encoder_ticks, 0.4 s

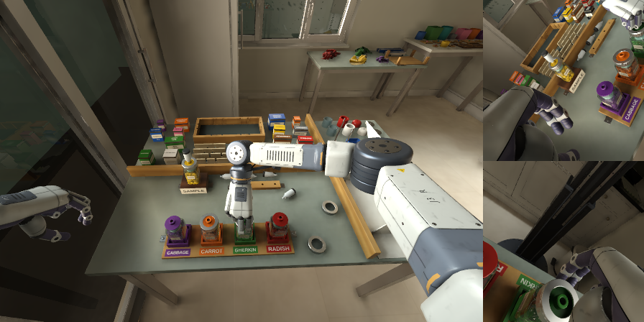R joints 76 16 -99 81 114 -89 -113, 423 -24 128, -1 1 -100, -100 8 1, 51, tips 15 12 124, 24 78 125, 6 78 125, -11 43 56, -22 42 51. L joints 69 115 -72 141 97 -46 -4, 331 349 303, 0 0 -100, -87 50 0, 26, tips 15 -26 124, 23 -67 125, 6 -67 125, -10 -40 66, -21 -39 60. Torso joints 866. Base. Camera 130 -3 698, 70 -3 -72, -4 -100 0
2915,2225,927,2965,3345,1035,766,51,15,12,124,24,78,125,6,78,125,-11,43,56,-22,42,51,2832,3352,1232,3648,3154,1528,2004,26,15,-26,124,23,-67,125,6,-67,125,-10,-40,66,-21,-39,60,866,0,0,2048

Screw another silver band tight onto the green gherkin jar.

2896,2390,935,3129,3314,1372,1220,36,19,55,112,22,57,121,6,57,118,-11,43,56,-21,41,51,2830,3351,1231,3647,3152,1529,2004,26,15,-26,124,23,-67,125,6,-67,125,-10,-41,66,-21,-39,59,866,0,0,2048
